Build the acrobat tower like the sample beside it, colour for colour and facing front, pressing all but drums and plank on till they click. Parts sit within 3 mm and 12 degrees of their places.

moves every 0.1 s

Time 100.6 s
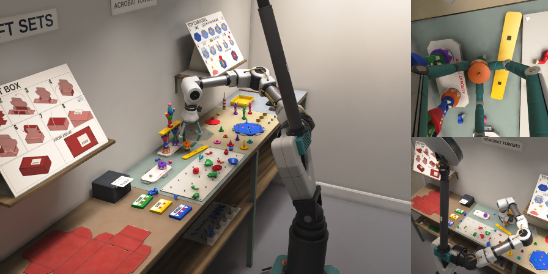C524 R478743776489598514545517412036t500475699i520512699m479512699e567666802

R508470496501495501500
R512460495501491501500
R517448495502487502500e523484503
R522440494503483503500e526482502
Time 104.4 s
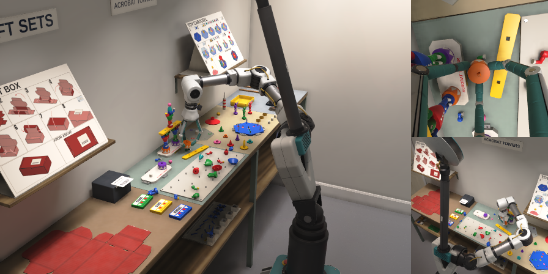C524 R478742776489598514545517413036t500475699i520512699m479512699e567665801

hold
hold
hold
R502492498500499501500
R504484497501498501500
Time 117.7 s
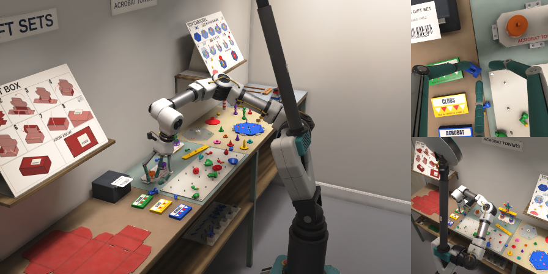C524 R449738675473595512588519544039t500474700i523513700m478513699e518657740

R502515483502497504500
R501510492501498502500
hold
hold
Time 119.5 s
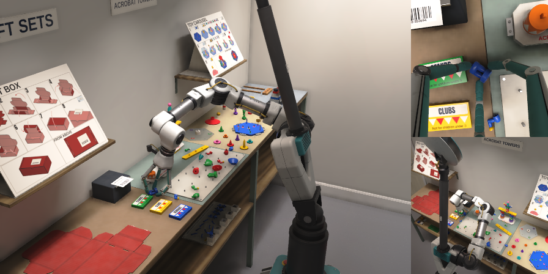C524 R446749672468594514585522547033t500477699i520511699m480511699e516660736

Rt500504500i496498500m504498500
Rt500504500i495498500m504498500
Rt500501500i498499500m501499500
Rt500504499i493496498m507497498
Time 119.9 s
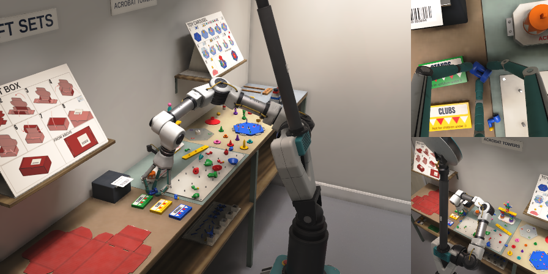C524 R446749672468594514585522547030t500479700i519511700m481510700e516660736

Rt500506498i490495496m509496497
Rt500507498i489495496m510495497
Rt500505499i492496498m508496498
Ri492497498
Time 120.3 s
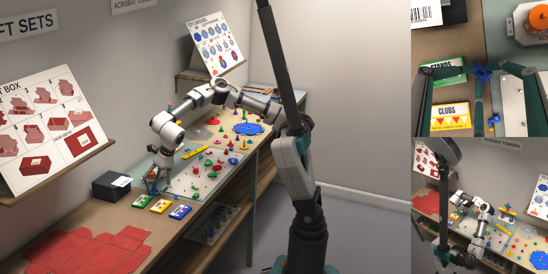C524 R446749672468594514585522547021t500485698i516507699m484508699e516660736

Rt500502500m509497498
Ri491498498
hold
Rm508498497
hold
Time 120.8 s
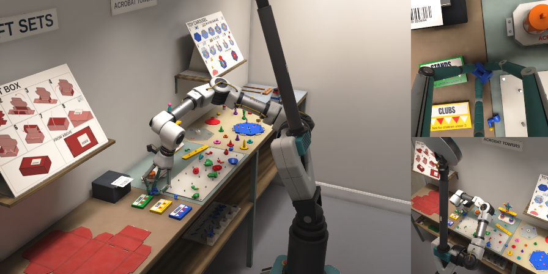C524 R446748672468594514585522547021t500485698i516507699m485508699e516660736

Rt500502499m509498497
R500500499
hold
Ri490498497
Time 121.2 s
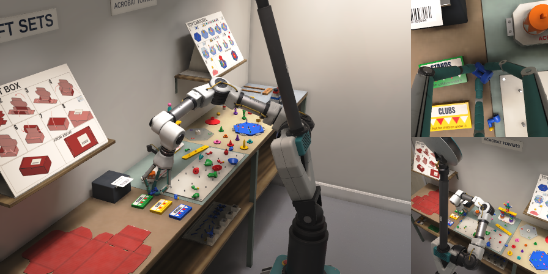C524 R446749672468594514585522547020t500485698i516507699m485508698e516660736

Rm509498498
Rm509499498
hold
Ri491498497
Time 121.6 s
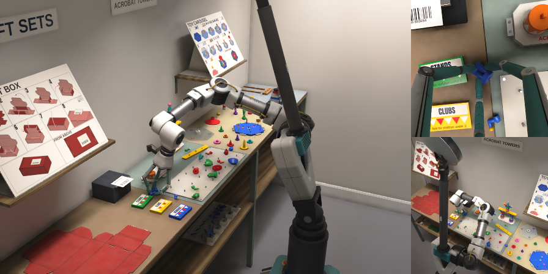C524 R446749672468594514585522547021t500485698i516508699m485509699e516660736

Rt500501500
R501498499
R501494499i490498497
R503489500
R506482503499500500500i490499497
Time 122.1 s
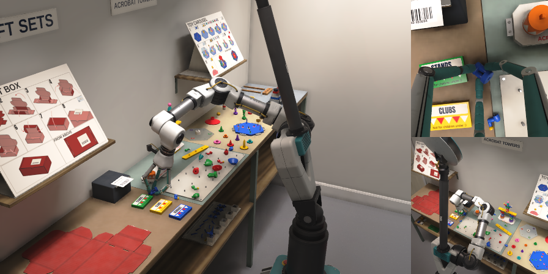C524 R446748672468594514585522547020t500485698i516508699m485509699e516660736

R515478508498499501500
R528477516496498502500
R542480524495497504500
R554485532494496504500
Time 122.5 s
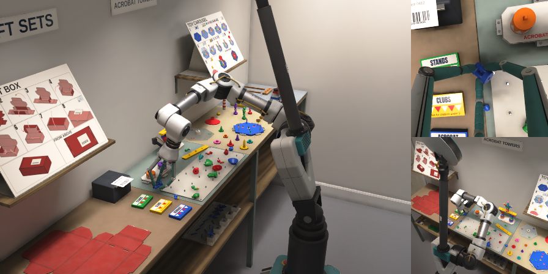C524 R453742676466594510584525548020t500485698i516508699m484509699e520655745

R559492535494496505500
R559499534494496504500t500500501e536492562
R551507528495497504500e531497551
R538514520496498502500e522503536
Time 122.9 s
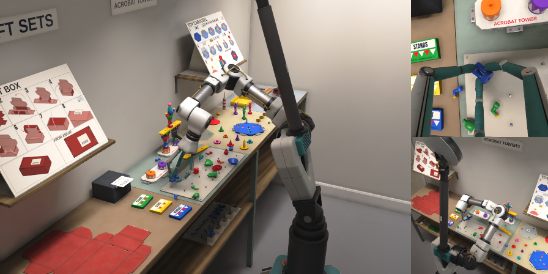C524 R469740686460592503580533549021t500485699i516508699m484509699e531651763

R524519512t500500499
R512520505499499500500
R505517501t500499500i495500499m505499499
Rt500500501i500500501m500500501
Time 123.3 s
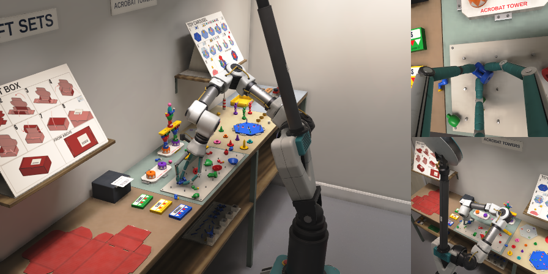C524 R475746689459591500579535550021t500485698i516508699m484509699e533653768

R501505499t500499501i501501500m499501500
Rt500498500i501501499m499501499
Rt500497500i501501499m498501499
Ri501501500
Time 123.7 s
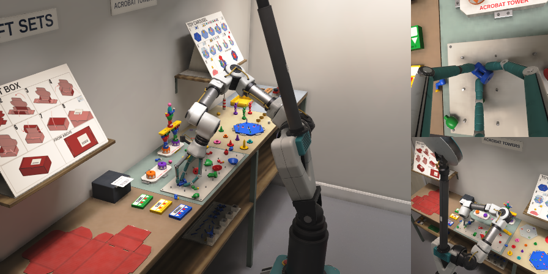C524 R475747689460591500579535550025t500482699i518509699m482509699e533654768

Rm499501500
Rt500499500m501500500
Ri499500500
hold
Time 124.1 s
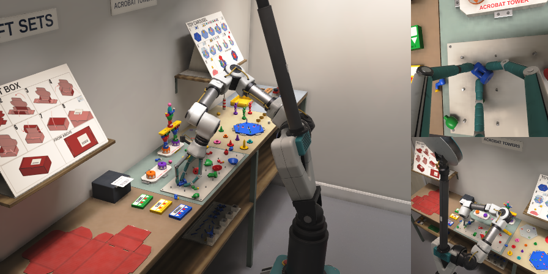C524 R475747689460591500579535550027t500481699i518509699m482510699e533654768

hold
R502495499
R504490499
R507485499
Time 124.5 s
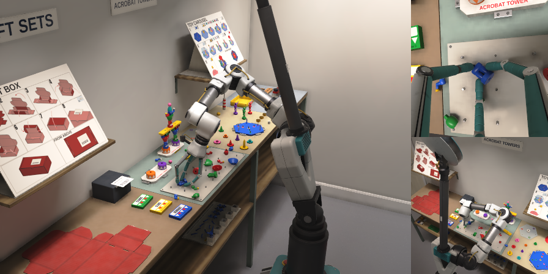C524 R476747689460591500579535550026t500481699i517509699m482510699e533654769

R508482498t500499500
R507480495501500498500i501501501m500501501
R505479491502500496500t500498501m499501501
R499480483504499491500
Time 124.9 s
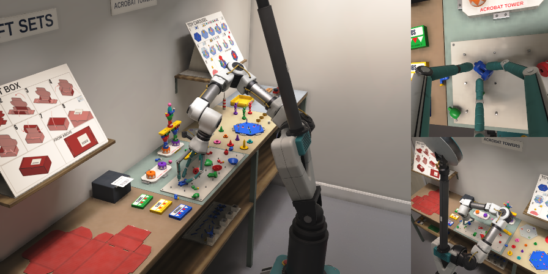C524 R478741688461592501580534550029t500479699i518510700m482511699e535651768

R494483475505498487500t500502500i497499500m502499500
R488487467507496482500i497498499m503498499
R483492461508496479500t500507498i492495497m508495497
R480496458508495478500t500499500i499500500m500499500
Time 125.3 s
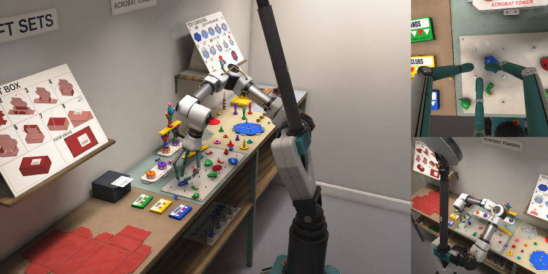C524 R476737681476597506582517554020t500483699i514508698m486508698e527651757

R479500457508496477500t500503499i496498499m503498499
R481505461507496479500t500500501i502501502m499501502
R484510466506496481500t500502500i498499500m502499500
R488514475504497486500t500499501i502501501m499501501
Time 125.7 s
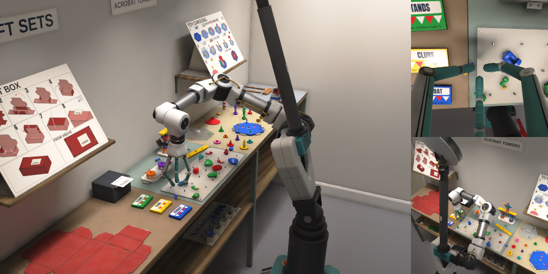C524 R471738669499599513581493558018t500484699i513507699m487507699e517658736

R493516483503498491500
R496513491502499495500
hold
hold
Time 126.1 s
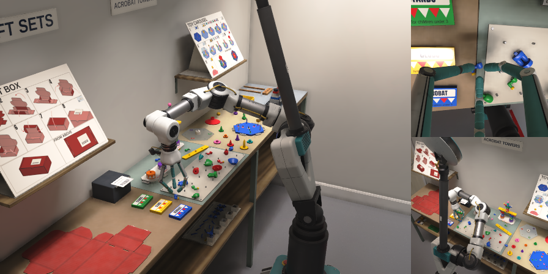C524 R469743665507598516579485559020t500483699i514508699m486508699e513663728

hold
hold
R500505502497500498500
R500511504495500495500e497512509
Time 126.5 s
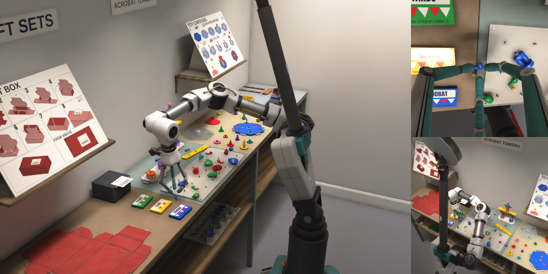C524 R469744666508599515579485559020t500483699i514508699m486508699e513663728

R500517505495500494500e496517510
R501520505496500495500
R502516502
hold
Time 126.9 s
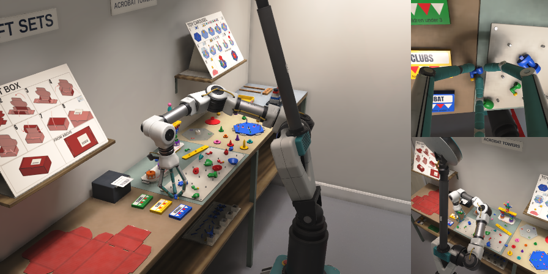C524 R470749667513599511578483560020t500483699i514508699m486508699e512667731

hold
Rt500503500i498499500m502499500
Rt500505500i497498501m504498500
Rt500505500m504498500
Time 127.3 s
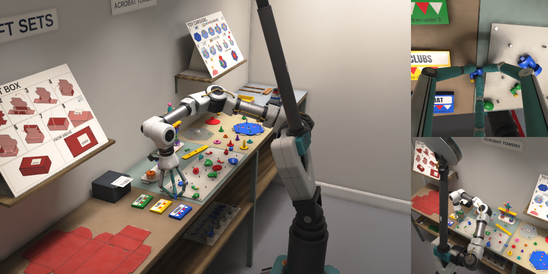C524 R470750667513599511578483560012t500487700i511506699m489507699e512668732

Rt500505500i497499501m504498500
Rt500502499i498500499m502499499
Rt500505498i493496497m507496497
Rt500507497i491495496m508494496
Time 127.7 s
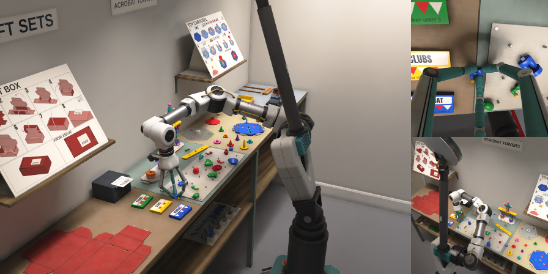C524 R470750667513599511578483560010t500488699i510506699m490506699e512668732

Rt500506498i492495497m508495497
hold
hold
R501495499
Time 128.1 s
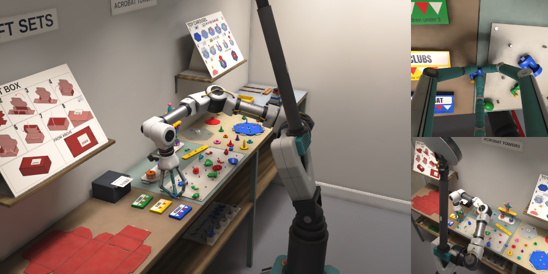C524 R470750667513599511578483560010t500489699i510506699m490506699e512668732

R501491499500501500500
R500484501500503500500
R500479503500506499500
R500478507501511498500
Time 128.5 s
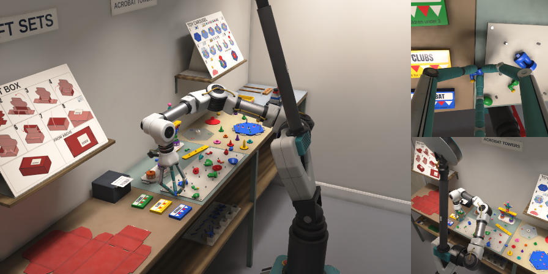C524 R470746667514598510580483557009t500489699i510505699m490506699e513667732

R501480511501516497500
R501484514502520497500
R501488517502523496500
R500492518503525496500
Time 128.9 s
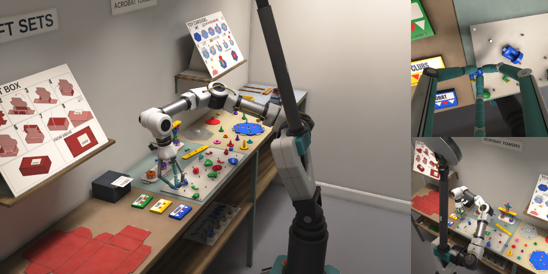C524 R470741672519598508589479540009t500489699i509505699m490506699e514665734

R501496518503526495500
R501500518504525495500
R501505516504523495500
R501511513504519496500
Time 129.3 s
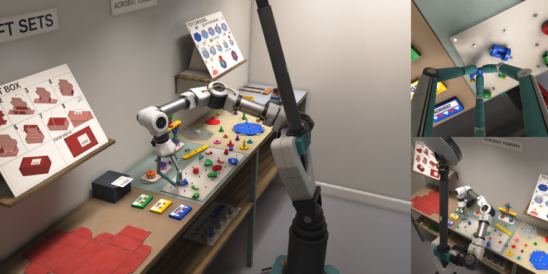C524 R471741677526596506595473514009t500489699i509505699m490506699e514666738

R501516509503514497500
R501519505
R501519502t500504499i495496498m505496498
R501514500t500501499i498499499m502499499
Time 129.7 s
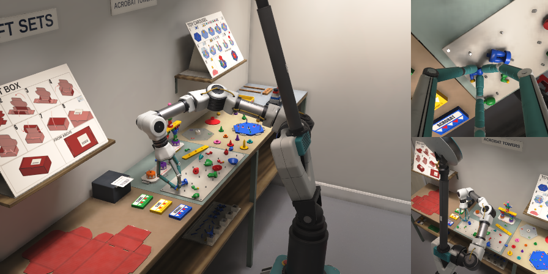C524 R471747679529596505596471505010t500488699i510505699m490506699e513669739

Rt500499500i501500500m499500500
Rt500499500i501501500m499501500
Rt500499500i501501500m499501500
hold
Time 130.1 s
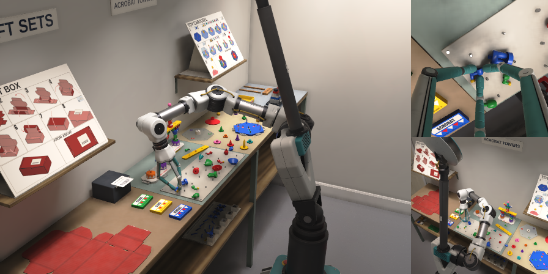C524 R471748679529596505596471505013t500487699i511507699m489507699e513670739

hold
Rt500499500
hold
hold
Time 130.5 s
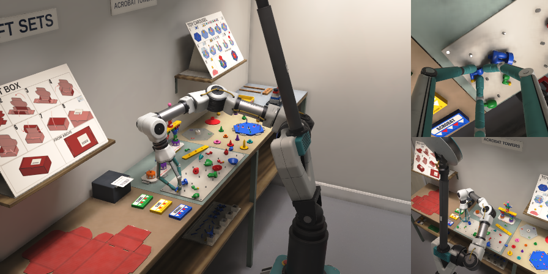C524 R471748679528596505596471505014t500487699i511507699m489507699e513670739

Rt500498501
R500497499
R498492499
R497488498
R496483498
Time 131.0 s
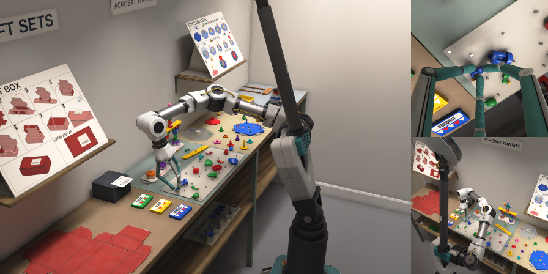C524 R470746679528596505596471505015t500485700i511507699m489507699e513669739

R495481501500499501500t500498500i502501500m498501500
R492480507499497501500i503501501
R489481517498493503500m498501501
R486483529498488504500i501501500e507490514
